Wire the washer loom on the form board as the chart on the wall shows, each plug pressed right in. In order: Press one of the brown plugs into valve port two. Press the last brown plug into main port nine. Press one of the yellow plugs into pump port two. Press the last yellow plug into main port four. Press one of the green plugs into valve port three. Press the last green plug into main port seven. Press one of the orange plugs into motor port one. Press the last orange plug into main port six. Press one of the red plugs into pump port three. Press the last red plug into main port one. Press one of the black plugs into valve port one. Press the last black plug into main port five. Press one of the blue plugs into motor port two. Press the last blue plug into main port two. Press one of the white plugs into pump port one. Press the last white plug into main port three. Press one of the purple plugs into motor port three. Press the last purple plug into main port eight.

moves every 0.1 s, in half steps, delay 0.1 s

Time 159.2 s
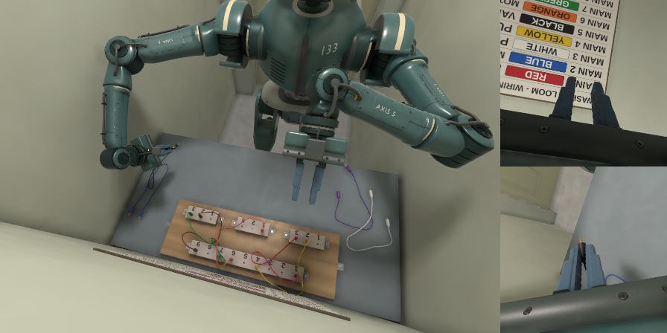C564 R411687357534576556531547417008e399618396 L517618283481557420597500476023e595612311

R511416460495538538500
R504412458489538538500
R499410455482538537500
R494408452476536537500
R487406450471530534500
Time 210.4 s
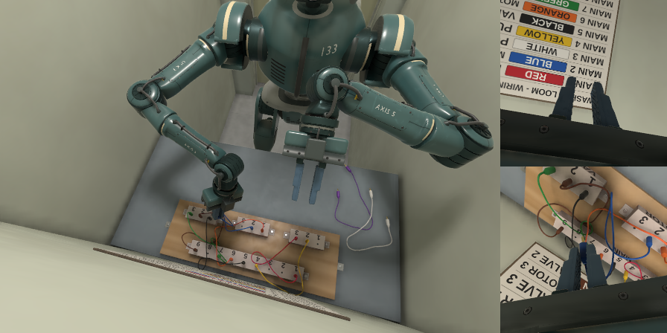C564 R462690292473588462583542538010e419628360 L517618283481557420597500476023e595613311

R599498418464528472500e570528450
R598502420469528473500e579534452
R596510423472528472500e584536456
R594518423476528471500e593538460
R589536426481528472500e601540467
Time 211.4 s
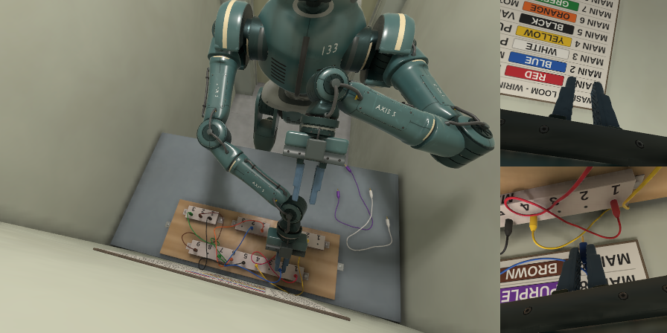C564 R508704255484575435598503479010e464648342 L517618283481557420597500476023e595612311

R498532499500502498500
hold
hold
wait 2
R500506502500500502500
R503512503
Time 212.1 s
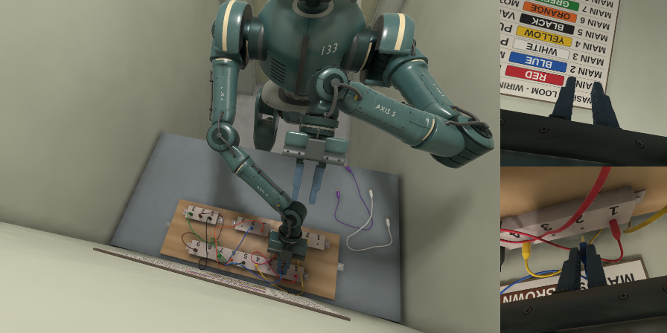C564 R509712254484574435597500476010e468652343 L517618283481557420597500476023e595613311

R505514503500500502500
R502512501
R500508500
R499506496
R500508498502500500500
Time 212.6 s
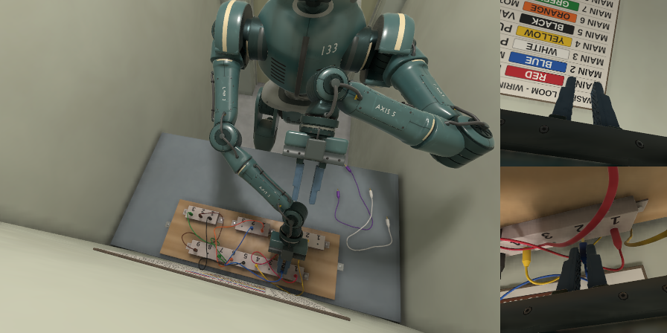C564 R509715255483574435597501476010e470653344 L517618283481557420597500476023e595613311

R498512500
R499518502504500499500
R497522503
R497518503
hold
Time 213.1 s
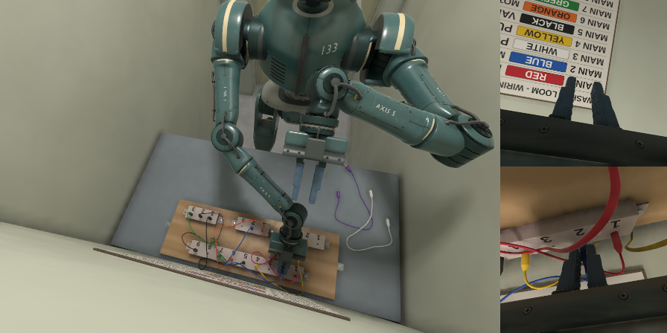C564 R509716255484575436597501476010e471654344 L517618284481557420597500476023e595612311

hold
R495526503506502500500
R495536503508502500500
R493542506
R491546506510502500500
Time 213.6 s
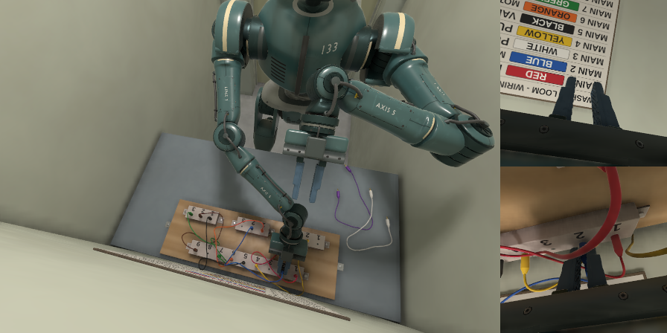C564 R510718255483575436597501476010e472654344 L517618284481557420597500476023e595613311

R491548506
R490552509514502499500
R490554509
hold
hold
R491542506510502500500e508504500
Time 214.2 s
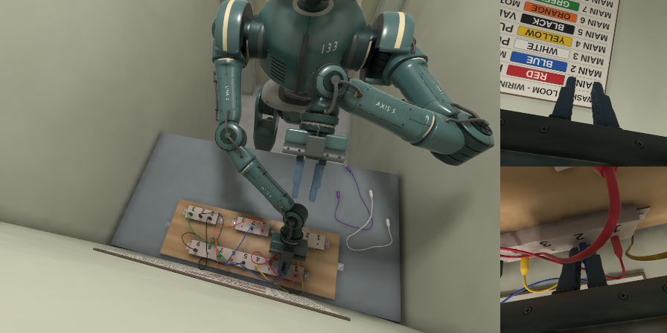C564 R510718255483574436597501475010e473655344 L517618285481557420597500476023e595613311

R493532504508502500500
R494520501506500499500
R496510501504500499500
R498504499502500500500
R498498499500500500500
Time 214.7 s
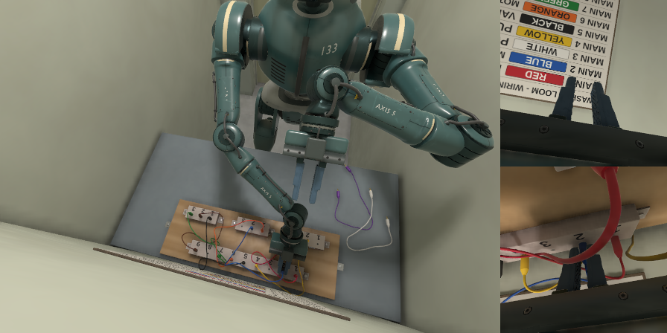C564 R510718255483574435597501475010e472654344 L517618284481557420597500476023e595613311

hold
hold
hold
R500498498
Re505520511
Re507536519
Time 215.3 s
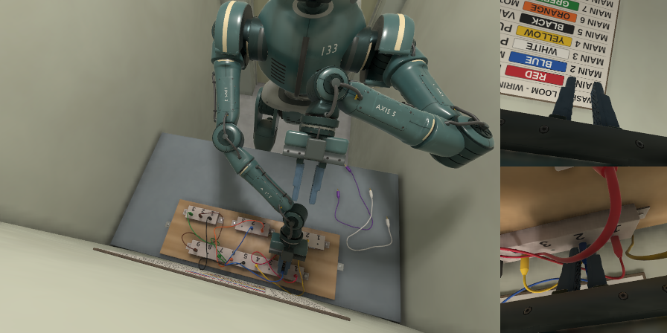C564 R510718255483575436597501476010e472654344 L517618283481557420597500476023e595613311

Re509538520
Re513536519
Re515534521
Re519532520
Re522528521
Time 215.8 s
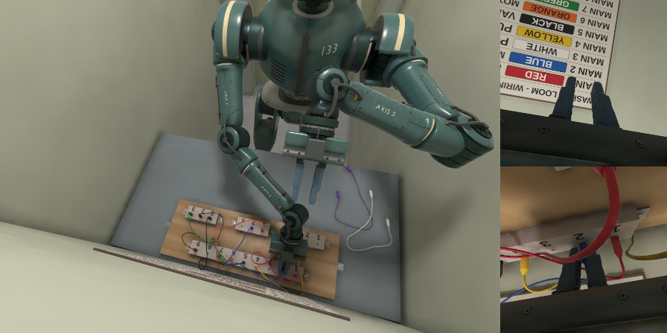C564 R510718255483575436597501475010e474664349 L517618283481557420597500476023e595613311

Re524526521
Re526524520
Re530524519
Re532520521
Re532516519
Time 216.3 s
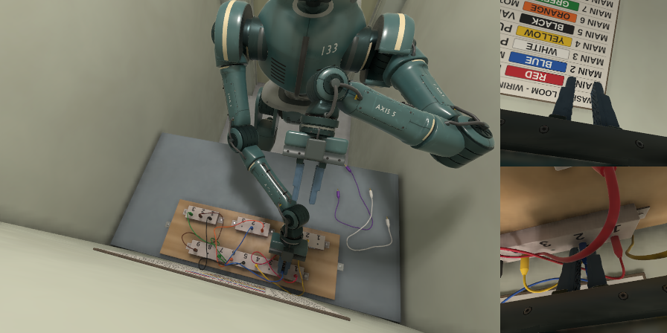C564 R510717255483575436597501475010e481671354 L517618283481557420597500476023e595613311

hold
hold
R500500500500500500500
hold
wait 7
R500500500500500500512
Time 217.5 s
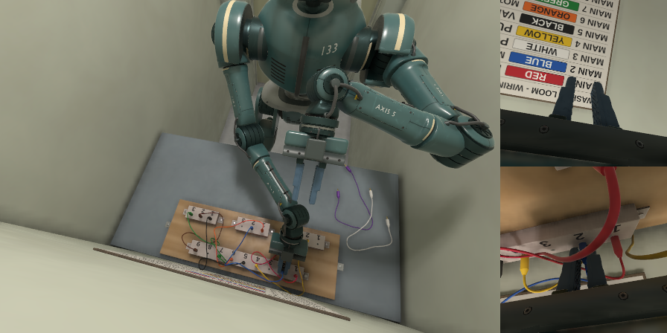C564 R510717255483575436597501475010e485673357 L517618283481557420597500476023e595613311

hold
hold
hold
R501496504
R503482514498500500500
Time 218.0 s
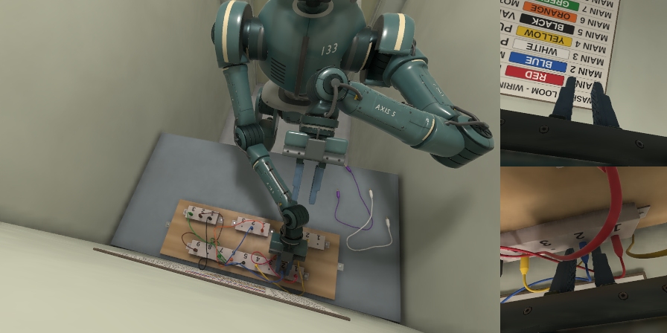C564 R510717255483575436597501475022e485672357 L517618283481557420597500476023e595613311

R502462526
R491440539498500500500
R476424545498500500500
R451418545496500501500
R432418542494500501500
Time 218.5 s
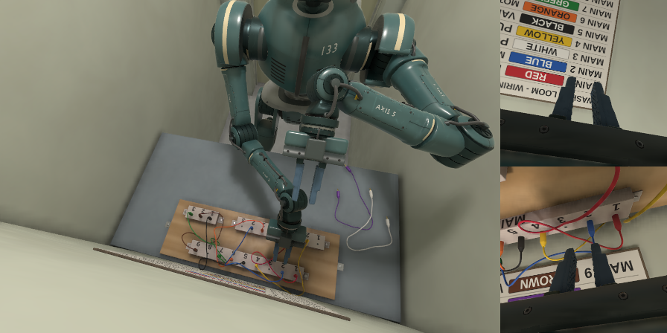C564 R508705262483573434597501476022e480679362 L517618283481557420597500476023e595613311

R418426535492500502500
R409430531492500502500
R404432528492500502500
R403432526492500502500
R405434526490500502500e434496514
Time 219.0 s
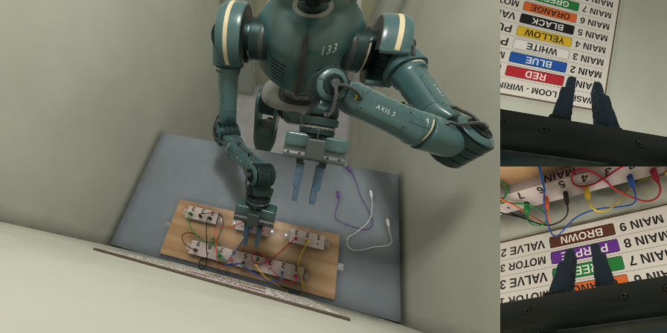C564 R483683273482568429597500476022e464683368 L517618283481557420597500476023e595613311

R405434526490500502500e432492515
R404434528492502502500
R404434528492502502500
R405434526492500502500
R407434525492500502500
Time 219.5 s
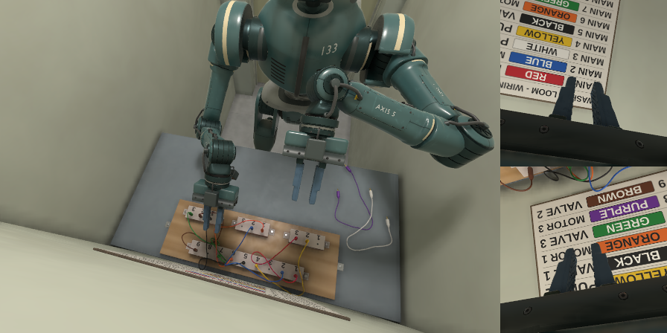C564 R458665280481562424597500476022e448682373 L517618283481557420597500476023e595613311

R411438524492500502500
R423446523494500501500
R440460517
R460474512498500500500
R481488505
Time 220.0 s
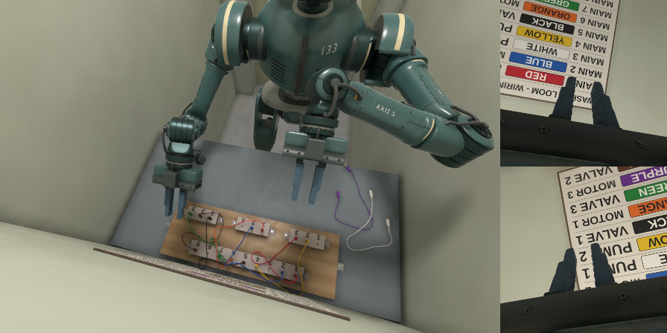C564 R438651286481558421597500476022e435677376 L517618283481557420597500476023e595613311

hold
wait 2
R500500500
hold
B500496500
B500489500
